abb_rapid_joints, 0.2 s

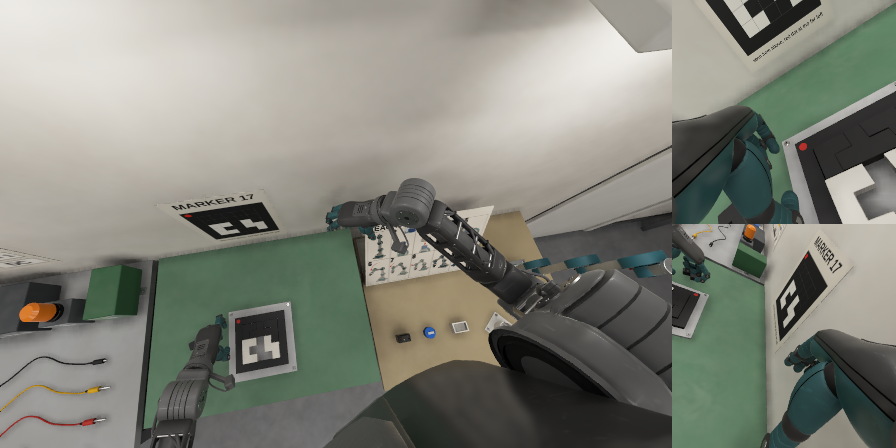R joints -16 28 -4 139 37 -81 -13, 362 -188 227, 0 0 -100, 76 65 0, 96, tips 15 -12 123, 21 106 124, 4 106 125, -13 107 122. L joints -26 46 -17 116 21 -38 19, 347 265 40, -1 -3 -100, -95 32 0, 31, tips 16 -15 108, 16 -79 108, 6 -44 74, -10 -41 66. Torso joints 552. Base. Head -34 69. Camera 206 -32 840, 30 -20 -93, -56 -83 0
T_ROB_R: MoveAbsJ [-15.5,27.6,-4.1,138.8,37.3,-80.6,-13.0], vmax, fine, tool0;
T_ROB_R: g_MoveTo 96.0;
T_ROB_R: Set_thumb [15.0,-12.0,123.1];
T_ROB_R: Set_index [21.1,105.6,124.2];
T_ROB_R: Set_middle [4.0,106.3,125.3];
T_ROB_R: Set_ring [-12.5,106.7,121.6];
T_ROB_L: MoveAbsJ [-26.5,46.0,-16.6,116.3,20.8,-38.1,18.5], vmax, fine, tool0;
T_ROB_L: g_MoveTo 31.2;
T_ROB_L: Set_thumb [16.2,-15.0,107.6];
T_ROB_L: Set_index [16.3,-78.6,107.6];
T_ROB_L: Set_middle [6.4,-43.7,73.9];
T_ROB_L: Set_ring [-9.8,-40.5,66.0];
Set_torso [552.4];
Set_base [0.0,0.0,0.0];
Set_head [-34.4,68.8];

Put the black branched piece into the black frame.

T_ROB_L: MoveAbsJ [-27.5,46.5,-12.0,113.8,21.3,-37.8,21.1], vmax, fine, tool0;
T_ROB_L: Set_thumb [16.2,-14.9,107.6];
T_ROB_L: Set_index [16.3,-78.8,107.6];
T_ROB_L: Set_middle [6.4,-43.7,73.3];
T_ROB_L: Set_ring [-9.8,-40.5,66.1];
